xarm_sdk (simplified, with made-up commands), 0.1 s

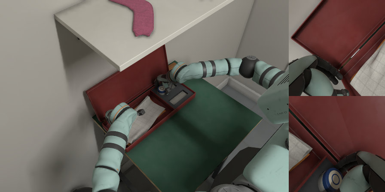R 646 -81 39, 0 1 -100, 100 0 0, 53, tips 13 6 105, 18 71 105, 4 71 105. L 603 229 100, 0 0 -100, -100 -1 0, 20, tips 13 -23 104, 18 -56 105, 3 -56 105. Base. Camera 110 470 919, 49 -40 -77, -67 -74 -4
right.set_servo_cartesian([646.0, -81.4, 38.7, -180.0, -0.3, 90.1])
right.set_gripper_position(555)
right.move_thumb(13.0, 6.2, 104.8)
right.move_index(18.2, 71.4, 105.3)
right.move_middle(3.8, 71.4, 104.8)
left.set_servo_cartesian([602.6, 229.2, 99.8, -179.9, -0.3, -89.4])
left.set_gripper_position(215)
left.move_thumb(12.6, -22.7, 104.3)
left.move_index(17.6, -55.8, 105.1)
left.move_middle(3.2, -55.7, 104.9)
base.move(0.0, 0.0, 0.0)

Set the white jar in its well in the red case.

right.set_servo_cartesian([647.3, -84.4, 56.9, -179.8, -0.4, 90.2])
right.set_gripper_position(585)
right.move_thumb(13.0, 5.5, 104.8)
right.move_index(18.2, 71.6, 105.3)
right.move_middle(3.8, 75.9, 104.9)
left.set_servo_cartesian([603.5, 229.3, 99.2, -179.9, -0.2, -89.4])
left.set_gripper_position(216)
left.move_thumb(12.7, -22.4, 104.5)
left.move_index(17.7, -56.0, 104.9)
left.move_middle(3.2, -55.1, 104.7)
base.move(0.0, 0.1, 0.0)
